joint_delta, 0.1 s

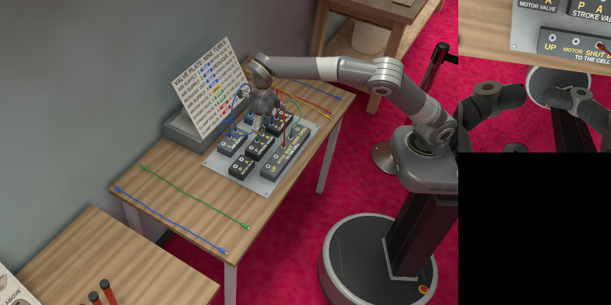R joints -23 42 -44 75 0 94 65, 676 -28 1169, -7 3 -100, -41 -91 1, 16, tips 0 -20 158, 30 124 157, 0 19 160, -30 125 157. Torso joints 862. Base. Camera 745 1179 2344, 4 -67 -74, -100 -6 0

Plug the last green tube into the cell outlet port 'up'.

R482546498506562476583501t500500500m500500500r500500500 B500500500
